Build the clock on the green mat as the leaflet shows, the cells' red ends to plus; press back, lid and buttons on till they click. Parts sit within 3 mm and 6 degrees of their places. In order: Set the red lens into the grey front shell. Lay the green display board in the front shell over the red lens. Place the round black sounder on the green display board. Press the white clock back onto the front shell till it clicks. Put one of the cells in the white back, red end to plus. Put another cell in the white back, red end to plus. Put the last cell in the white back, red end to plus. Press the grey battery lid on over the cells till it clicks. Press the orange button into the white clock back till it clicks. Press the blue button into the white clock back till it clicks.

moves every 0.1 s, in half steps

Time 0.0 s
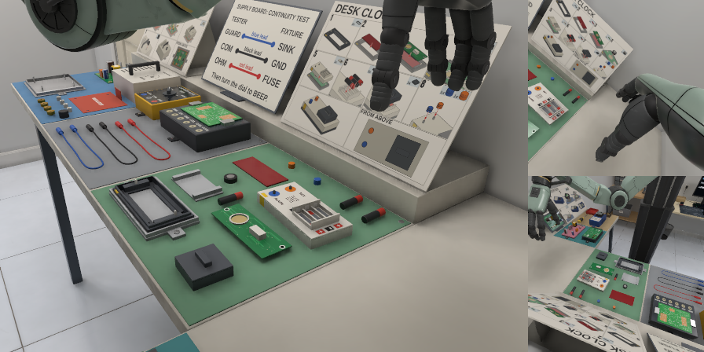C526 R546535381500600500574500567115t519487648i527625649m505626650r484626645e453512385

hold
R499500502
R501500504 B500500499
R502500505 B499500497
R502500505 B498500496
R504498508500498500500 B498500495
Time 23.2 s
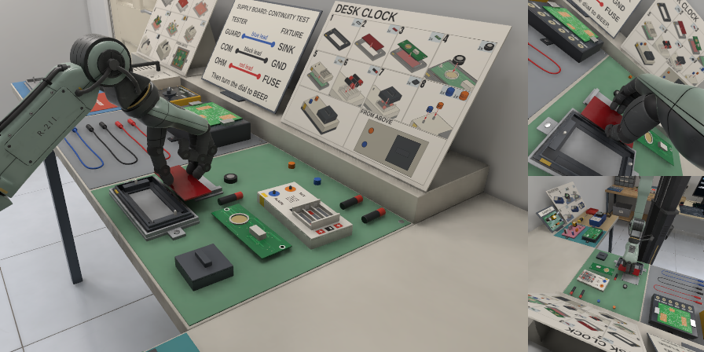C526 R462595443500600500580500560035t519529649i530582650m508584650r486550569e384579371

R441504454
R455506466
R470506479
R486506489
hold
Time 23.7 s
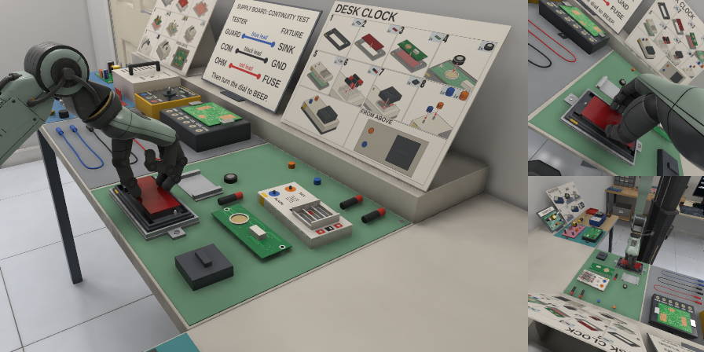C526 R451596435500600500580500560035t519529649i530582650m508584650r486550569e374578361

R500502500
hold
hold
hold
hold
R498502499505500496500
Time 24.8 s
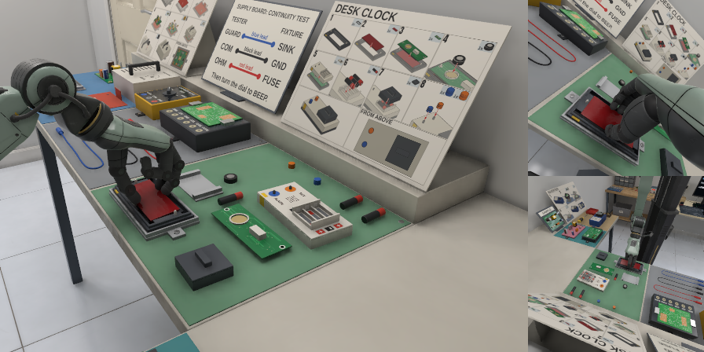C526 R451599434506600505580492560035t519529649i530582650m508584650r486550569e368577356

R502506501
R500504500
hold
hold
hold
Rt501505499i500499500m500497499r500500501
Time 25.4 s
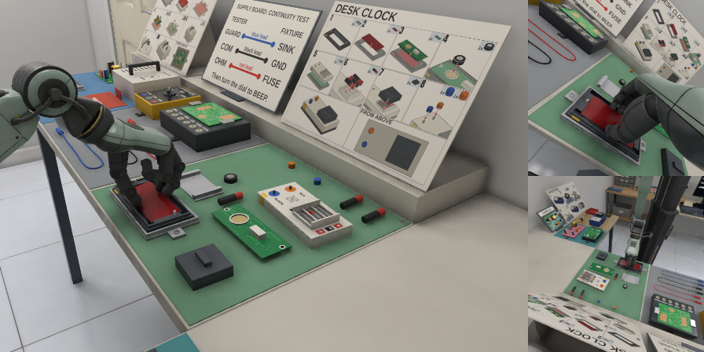C526 R451599434506600505580492560035t519529649i530582650m508584650r486550569e367577355

Rt501502499i500501500m500500499r500499504
Rt501498500i500504500m500502500r501498508
Rt500496500i500505500m500503500r501498508
Rr500499506
Rt500496500m500503500
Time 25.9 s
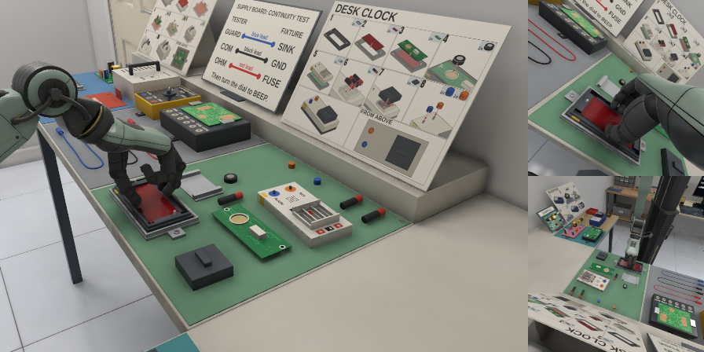C526 R451599434507600505580492560038t519528648i530586650m508585649r487548579e367577355

Rt500495501
Ri501502501m500503501
Rt500494501m500503501
Rm500503501
Rt500493500m500503501
R500498500t500492500
R500490500i500503500
R498484499t500491501m500503501
R498482499i500501500m500499500
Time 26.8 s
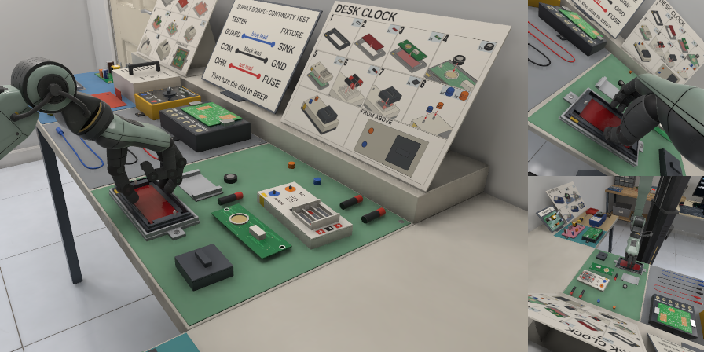C526 R451597434507600505580492560047t520523648i531588650m508589650r486548580e368577356

R500486500i500499500
Rt500502500
Rt500505500
Rt500505500
hold
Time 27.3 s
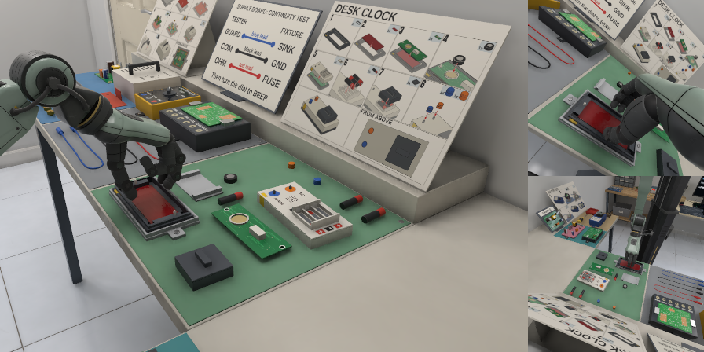C526 R451596434506600505580492560045t520523649i531587650m508588650r486548580e369577357

Rt500501500i500502500m500499499
Rt500492501i498511502m499488494
Rt499478502i495524502m498473475
Rt500471500i493530499m499467452
Rt500472497i493525496m501479454
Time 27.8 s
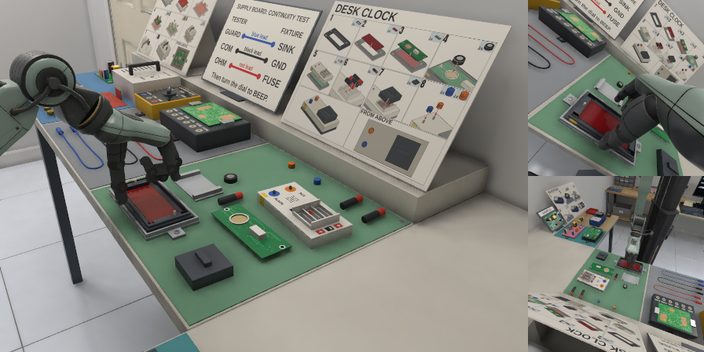C526 R451596434506600505580492560067t519499650i525617651m507554611r486548580e369577357

Ri494513496
Rm501500487
hold
hold
hold
R501498498t500506501i499492502
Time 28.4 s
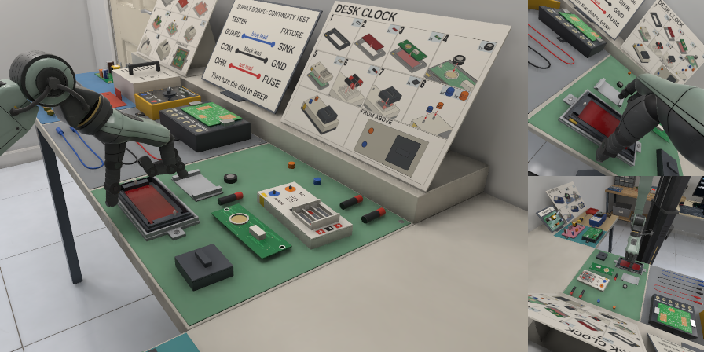C526 R451596434506600505580492560082t519487647i520625648m508552590r486548580e369577357

R504498498t500510501i499488502
R512496496500502500500t500512501i500487501
R520496491t500511500i500489500
R530496486t500510500i500490500
R539496479500502500500t500510500i500490496
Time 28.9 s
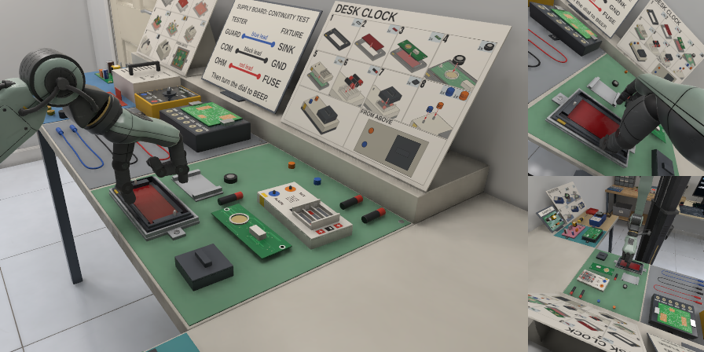C526 R456595432506600505580492559054t519505649i519604650m508552590r486548580e370578359

R548496475499504502500t500509497i500490490
R554496472t500510491i501491486
R558498470497502501500t501511484i502491485
R559498468498504499500t502509483i502491490
R559500468498504499500t502508489i502491496
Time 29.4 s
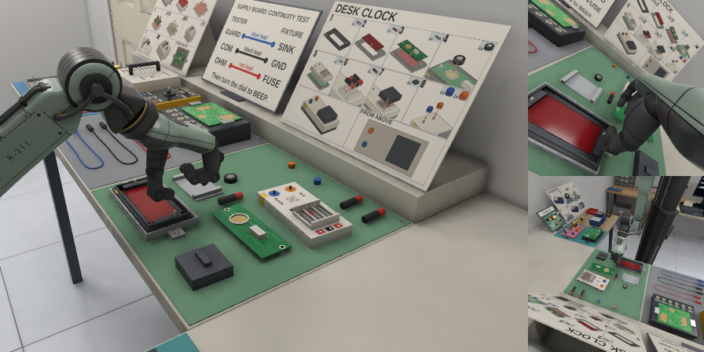C526 R472594423505600504582493557029t522522631i522587631m508552590r486548580e377579367

R559500468497504501500i500497499
R561500469i500496500
R560500471500504500500i500498500
R558502470500504500500t500501500
R557506469497504501500t500504500
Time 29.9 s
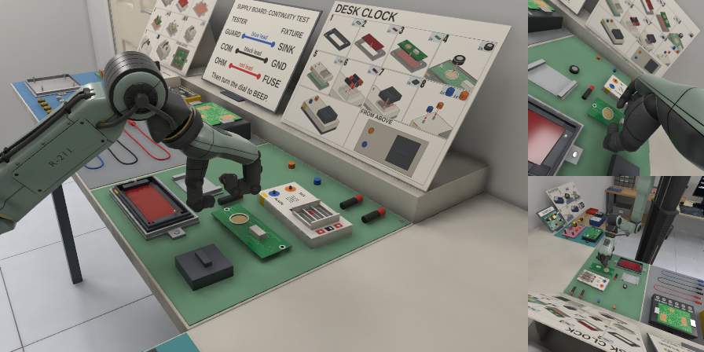C526 R489595415504600503584495554022t522526629i523582630m508552590r486548580e389579371

R552512473t500502500i500498500m500500499
R547516477498502499500t501505499i501495498m500500497r500501498
R537518483t500502500i500501500m500501500r500501500
R524518487500502500500i500502500m500500501r500500501
R515516491
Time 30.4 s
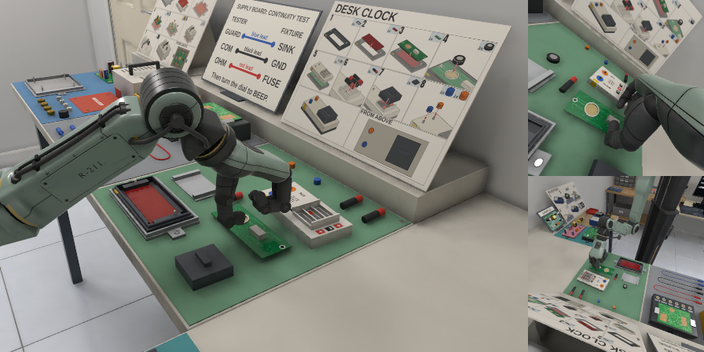C526 R499599409503600503585496553018t522531629i523582630m508553590r486548580e397578372

R510512495
R504508498
R501504498
hold
R500500500
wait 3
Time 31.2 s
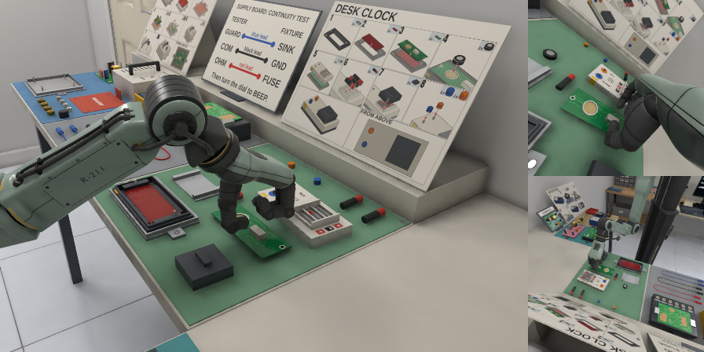C526 R500601409503600502585496553018t522530629i523582630m508552590r486548580e397578372

R500506500t500503500i500497500
R500512500t500505500i500496500
R500516500498502499500i500496500
R500520500i501496500
R500518500i501496500
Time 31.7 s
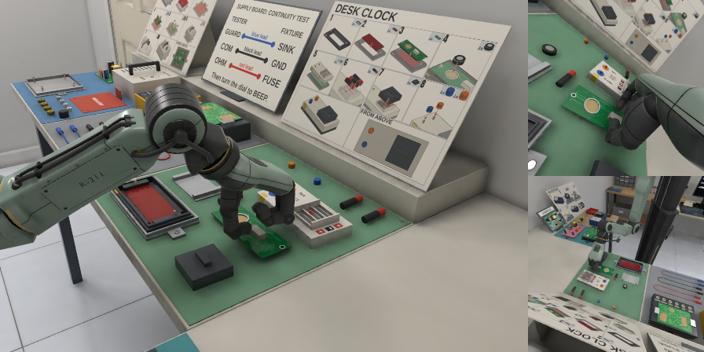C526 R500605409504600502585496552011t522535629i523578630m508552590r486548580e396578372

R500514500t500502500i501496500
Rt500502500i500496500
Rt500503500i500496500
Rt500503500i500496500
Rt500503500i500496500
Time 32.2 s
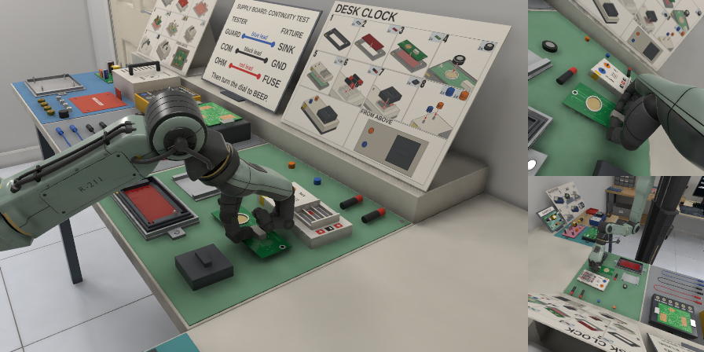C526 R500606409504600502585496552005t522538629i524572630m508552590r486548580e395578372

Rt500498500i500496500
Ri500498500
Rt500503498i500498498m500500499r500500499
Rt501508497i501494497m500500496r500500496
Rt501511496i502492496
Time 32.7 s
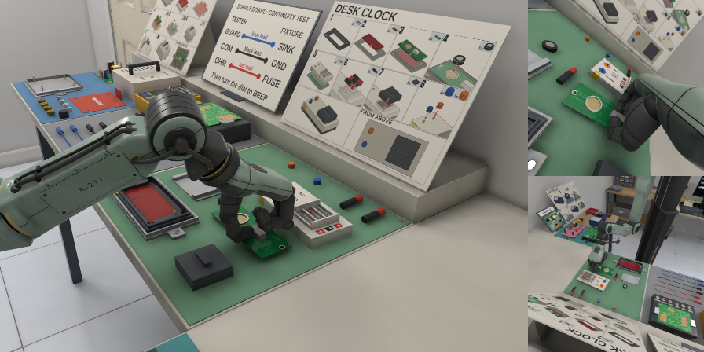C526 R500606409504600502585496552002t522539628i525568630m508552588r486548578e395578372

R496496502m500500496r500500496
R488490504t501510496i502491495m500500496r500500497
R472480511i501490495m500500496r500500497
R457470520m500500496r500501497
R438464528m500500496r500501497
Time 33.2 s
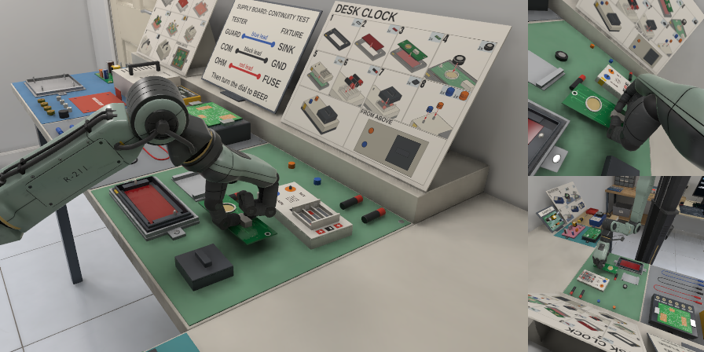C526 R494602412504600502585495552001t522540628i524569630m508552581r486549573e391579372

R424466533
R417476536m500500497r500501497
R415486539
R415494539m500501498r500501498
R416498538
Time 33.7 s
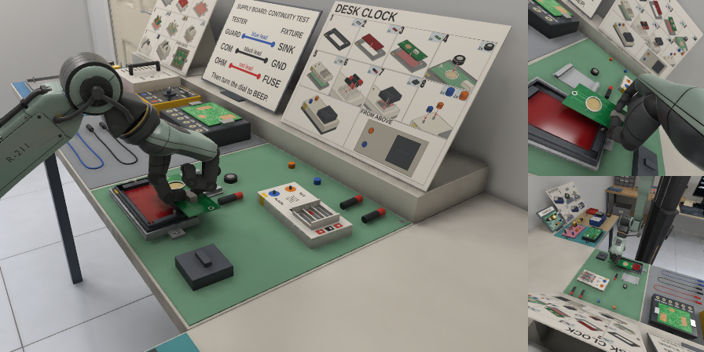C526 R469596423505600501585495552001t522540628i524568631m508553577r486550569e377579366

R424504533m500501499r500502498
R436508528
R452510520
R470512514
R486510508
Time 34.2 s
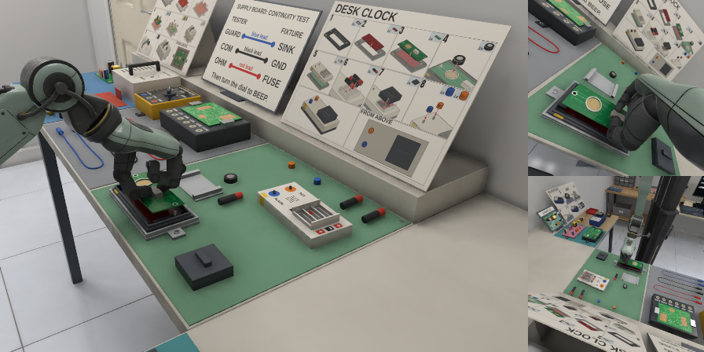C526 R455599429504600501585496552002t522540628i524568631m508554576r486552567e369578358

R496506502
hold
hold
R500500500
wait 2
R500502500
R498504499503500499500
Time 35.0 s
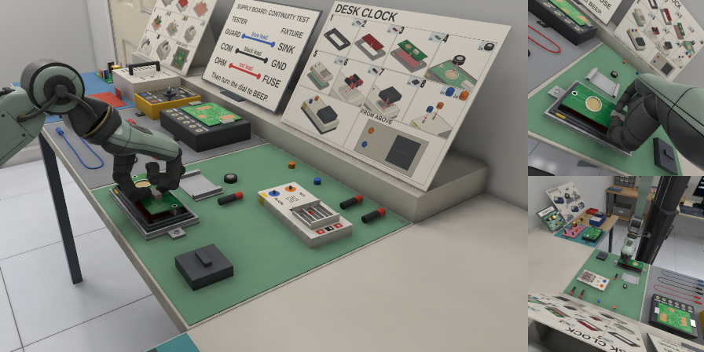C526 R455600429504600502585496552002t522540628i524568631m508554576r486552567e368577358

R498506499504502498500
R499506497504502498500
R499508497504500498500
R500510500
R500510500
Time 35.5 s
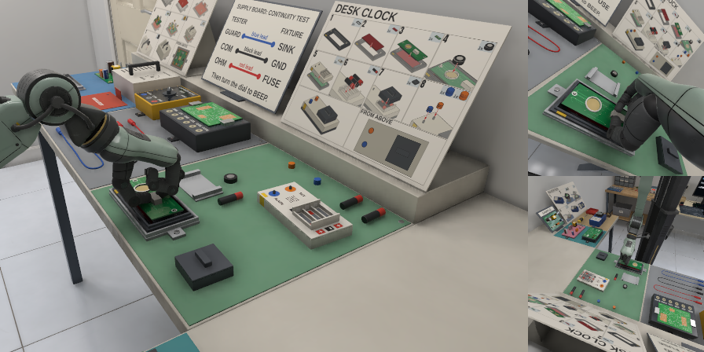C526 R455602429506600505586493551002t522540628i524568631m508554576r486552567e366577356

R500510500
R500508500
hold
hold
R500502500
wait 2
Rt501505498i501495497
R500500500t500499500i500499500
R500496500i500501500
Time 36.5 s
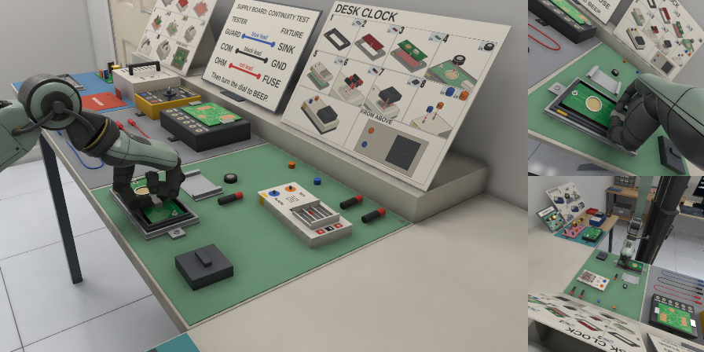C526 R455603429506600505586493551002t522540628i524569630m508554576r486552567e365577355

R500490500t500499500
R500488500t500499500i500501500
R500488500i500501500
R500492500t500495501i499505500m500500501r500500501
R500496500t500495500i499508499m500499506r500498505
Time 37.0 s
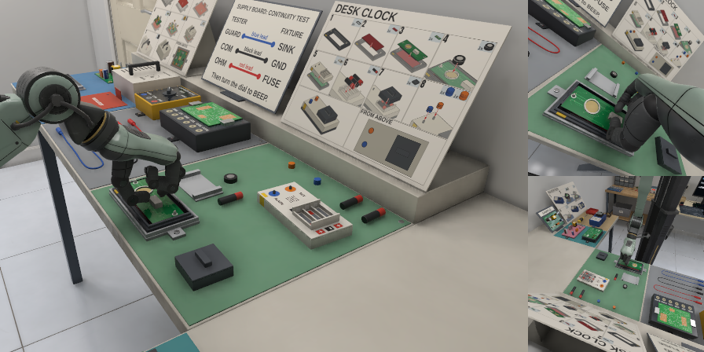C526 R455601429506600505586493551007t522537629i524572631m508554576r486552567e366577356

Rt500497500i499506500m500500507r500496508
Rt500501500m500500507r500497508
Rt500499500i500503500m500500507r500499506
R504496505t500495500i499506500m500499506r500500505
R512490512500498500500t500491502i499508500
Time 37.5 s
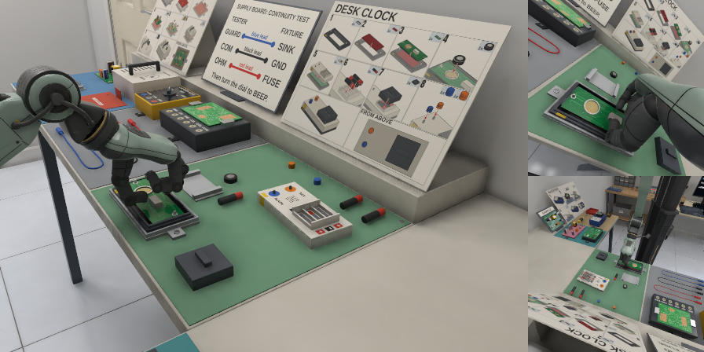C526 R455600429506600505586493551015t522533629i523580631m508553588r486549578e366577356

R526484526499494502500t500492501i499507500
R541482540499492502500t500495500
R557484556497488501500
R567486567497486501500t500500499
R572492570500486500500
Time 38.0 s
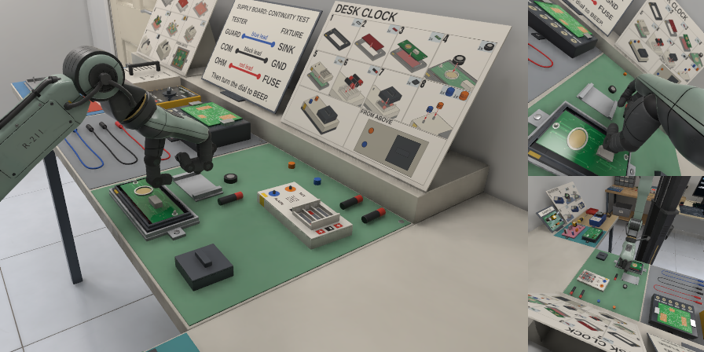C526 R466596440505600503581494558026t522525629i522587631m508552589r486548580e384579370

R572500570500486500500
R568510565500486500500
R560518558500488500500
R546524544500492500500
R530526528501494498500
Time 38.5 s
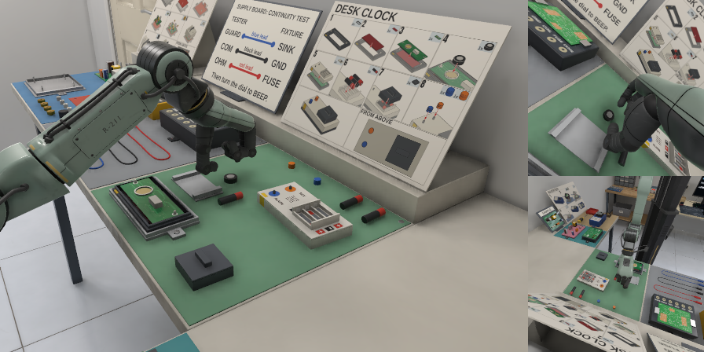C526 R485600459502600502573497568025t522525629i522587631m508552589r486549580e402576384

R513520513
R502512504
R500506500
hold
hold
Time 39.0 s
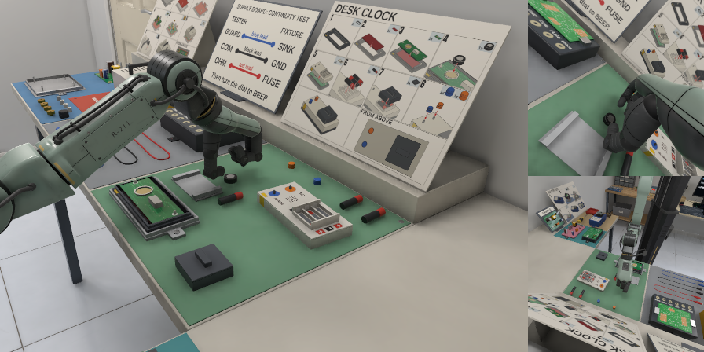C526 R487603461503600503572496569025t522525629i522587631m508552589r486549580e403576385

hold
hold
R498504499t500503500i500496500
R498510499t501505500i501495500
R500518500i501495500
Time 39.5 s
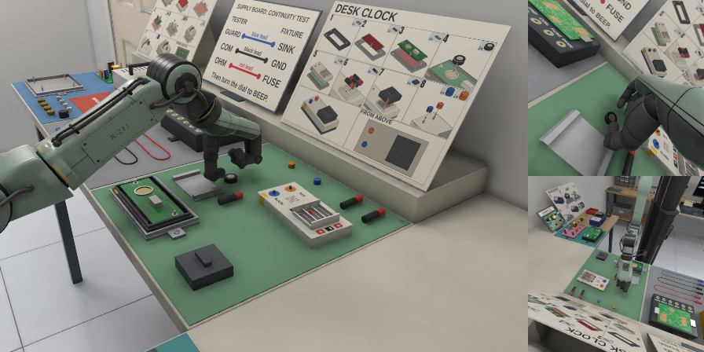C526 R487604460503600503572496569020t522529629i523583631m508552589r486549580e402576385

R501522498t500503500i501495500
R501518498t500502500i501495500
R500512500i500495500
R500506500t500502500i500495500
Rt500503500i500495500
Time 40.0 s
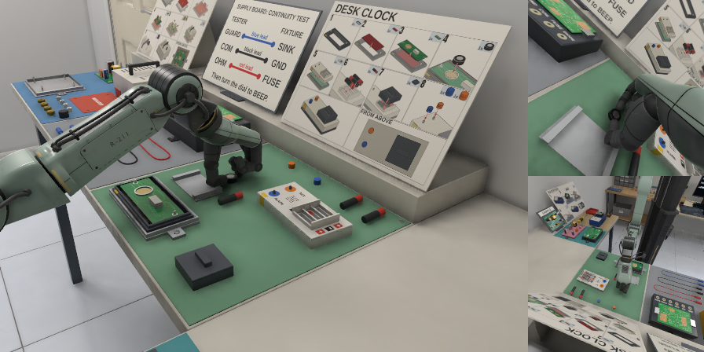C526 R487608460503600503572495569013t522532629i523576631m508552589r486549580e401576384

Rt500501500i500499500
Rt500501499i500498499m500500499r500500499
Rt500502499i501497498m500500496r500500496
Rt500504499i501496498
Rt500503499m500500496r500500496
Rm500500496r500500497
R498500499m500500496r500500497
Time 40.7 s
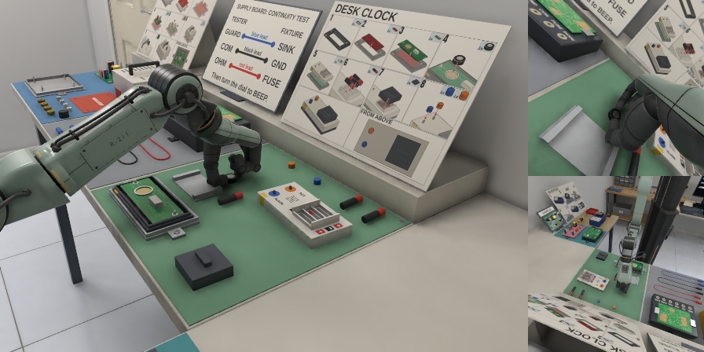C526 R487608460503600503572495569011t523534629i524576630m508552584r486549574e401576384

R494496499m500500496r500501497
R487490494
R470478484
R451468472m500501499r500501499
R431466463
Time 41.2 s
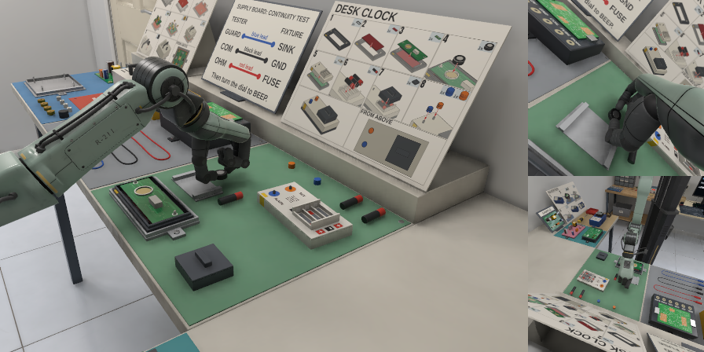C526 R481603457504600503572495569011t523534629i524576631m508553579r486550571e397578380

R417470456
R411480454
R412492453
R417500456
R425504461
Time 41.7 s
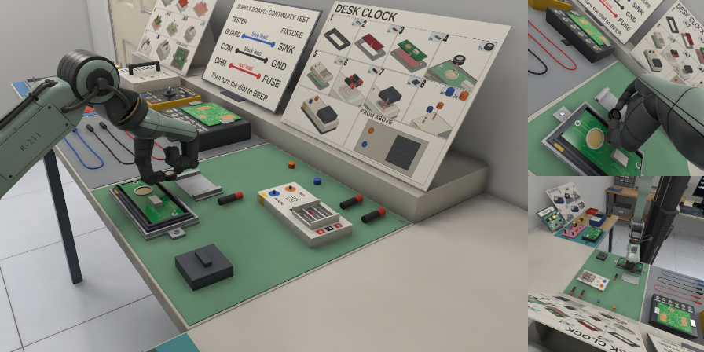C526 R457599444504600503572495569011t523534629i524576631m508553579r486550571e378579365

R443506470
R463506480
R482506491
R494506499
hold
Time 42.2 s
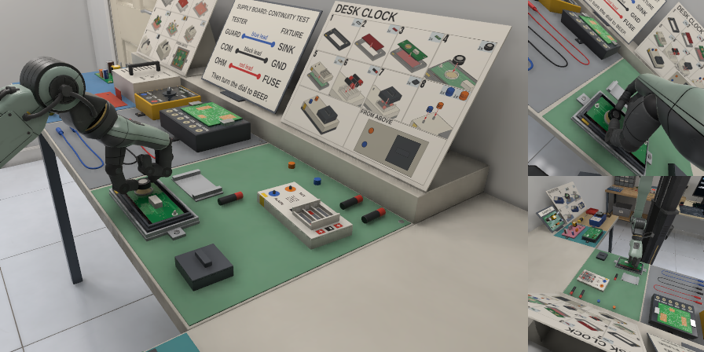C526 R448600439504600503572495569011t523534629i524576631m508553579r486550571e371578358

hold
hold
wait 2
R500502500
R499504497
R499506497499498502500
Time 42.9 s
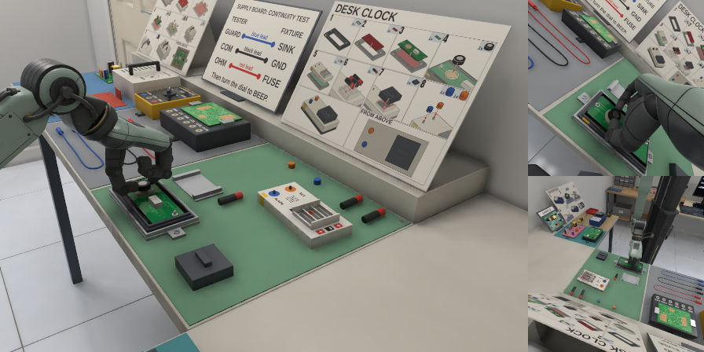C526 R448601439503600503572496569011t523534629i524576631m508553579r486550571e370578358

R499506497
R500506500
R500506500
R500506500
R500504500
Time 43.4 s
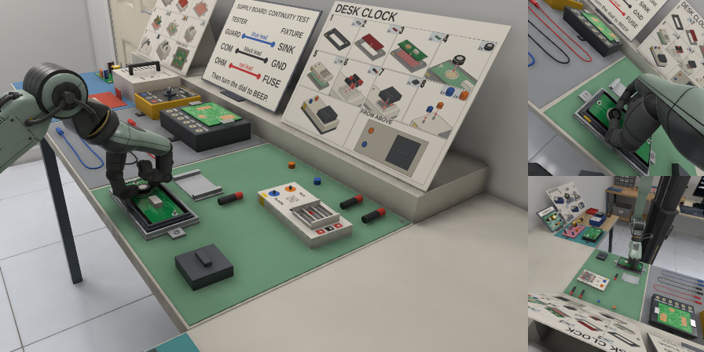C526 R448603439503600503571496570011t523534629i524576630m508553579r486550571e370578357

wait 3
Rt500501500i500498500
R500500500t501500500i500499500
Rt500499500i500501500
hold
Rt500499500i500501500
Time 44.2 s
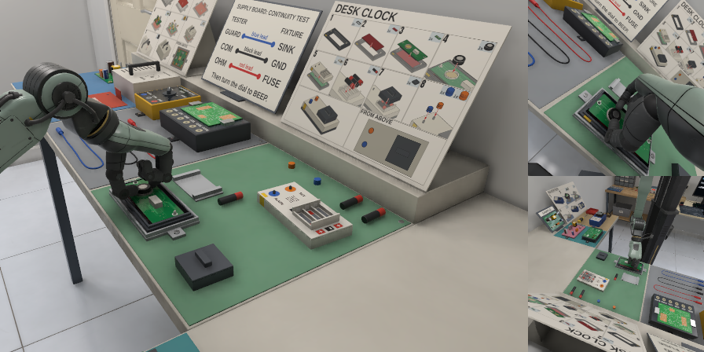C526 R448602439503600503571496570013t523533629i524577631m508553579r486550571e370578357

Rt500498500i500501500
Rt500494500i500505500
Rt500494500i500506500
Rt500498500i499505500m500500502r500499502
Ri499502500m500499506r500499505
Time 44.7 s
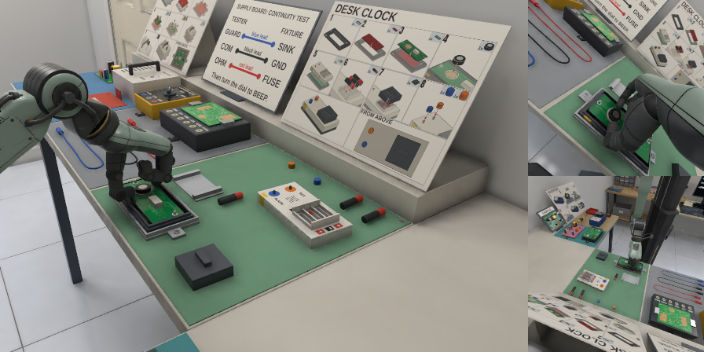C526 R448603439503600503571496570022t523527629i523583631m508553579r486550571e370578357

R500496500t499502500i499500500m500500507r500499506
R500490500m500500507r500499506
R500482500t500501500
R500476500m500500503
R500476500r500500501
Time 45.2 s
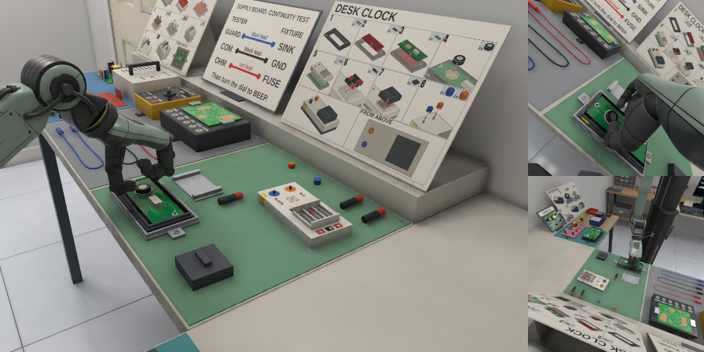C526 R448599439503600503571496570020t522529629i523583631m508553589r487548579e371578358

R500478500
R500486500
hold
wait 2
Rt500499501i500501502
Rt500493510i498509512
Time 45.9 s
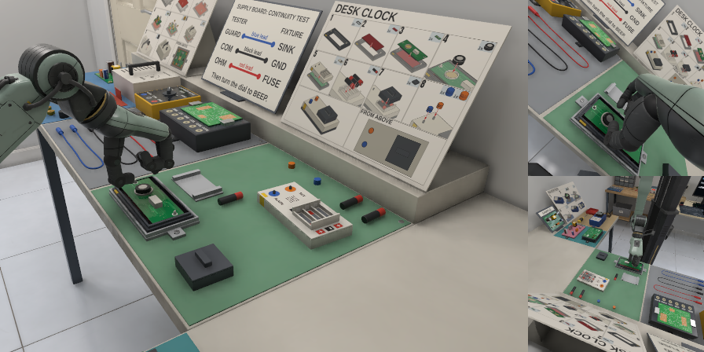C526 R448596439503600503571496570020t522530629i522584631m508553589r487548579e372578360

Rt501479518i497525518
Rt501467517i497533514
Rt498467508i500526505
Rt497479501
Rt497491499i501506499
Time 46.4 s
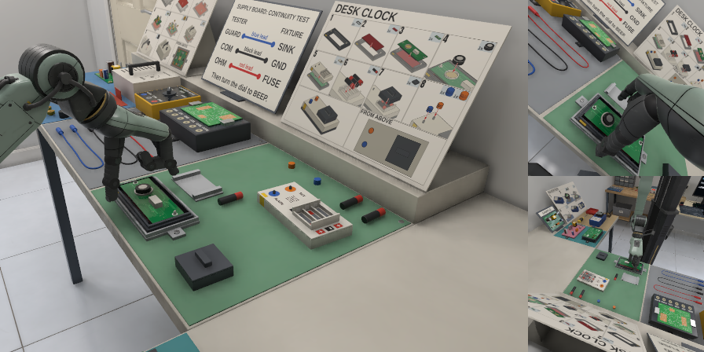C526 R448596439503600503571496570076t522492649i519621649m508553589r487548579e372578360

hold
hold
hold
R504496498500498500500t500506501i500494501
R511490497498496499500t500510501i500491501
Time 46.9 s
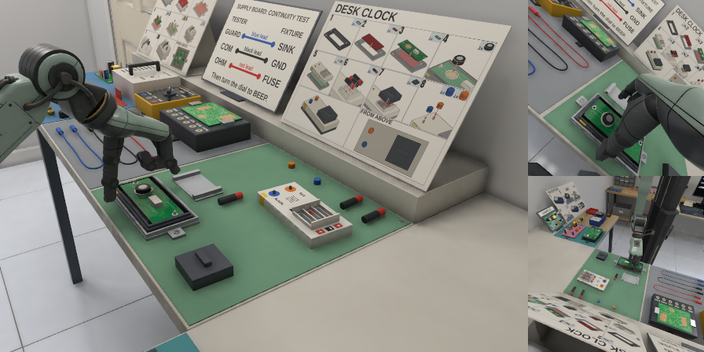C526 R448596439503600503571496570080t520489648i520623649m508553589r487548579e373578360

R525484494496488495500t499512501i499489501
R537482490494480494500t499511500i499490500
R552484485494476494500t500510500i500490500
R560488483494470491500t500505500i500495500
R565494481492468490500t500505500i500495500
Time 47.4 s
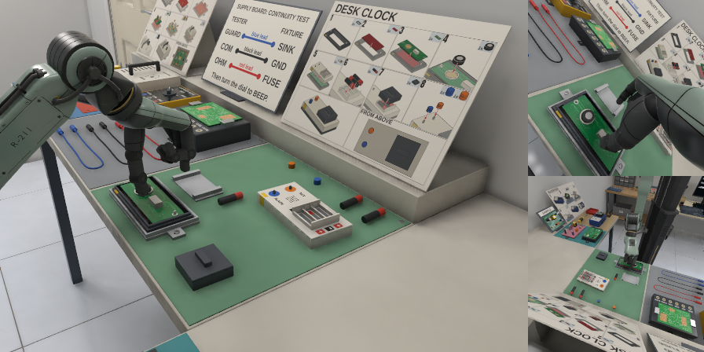C526 R460591435509600499555496583055t520506649i520606650m508553589r487548579e380579368

R565498481492468490500t500504500i500496500
R566498480493466489500t501510500i501490500m500499497r500500498
R565500479496466488500t500501500i500499500m500499500r500500501
R565500479496468488500t500499500m500500501r500500501
R565500479496468488500
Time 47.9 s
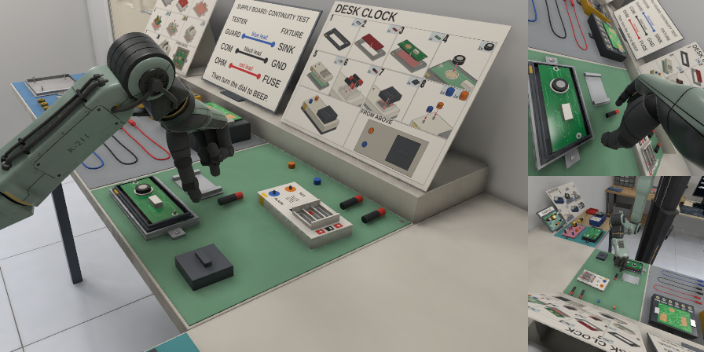C526 R479591430520598498525497597047t520511649i520602650m508552589r487548580e395578374

R566500480497468486500
R566500480497468486500
R565500479498468487500
R565500479500466488500
R565500479500466488500
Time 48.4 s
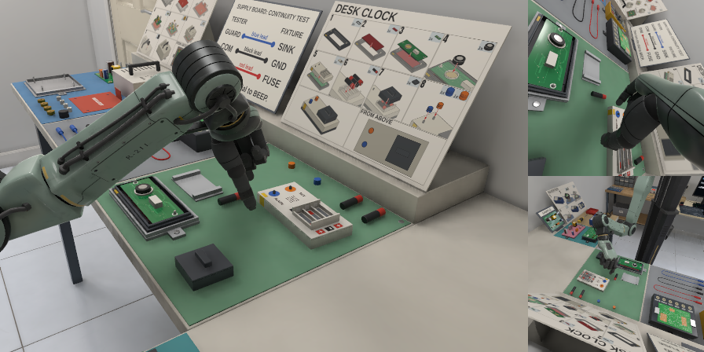C526 R498591424531595505492497600049t520510649i519603650m508553590r487549580e412575376

R566500477501468487500
R566500477501468487500
R565500479503468488500
R562500479503470488500
R555502480502474489500
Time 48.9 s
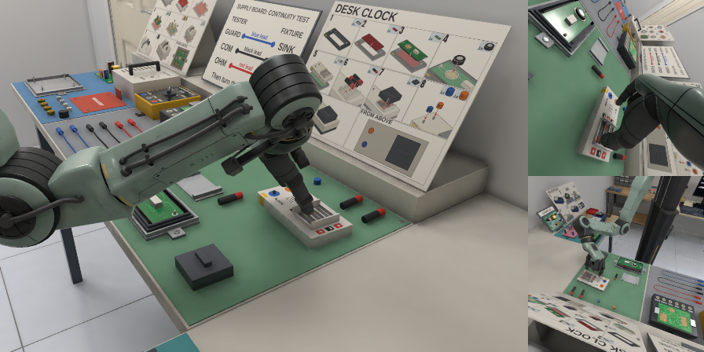C526 R517591419539590518461498592049t520510649i519603650m508553590r487549580e430567374

R542504486502480492500
R527506491503486495500
R513506494
R506502499498498499500
R500502500
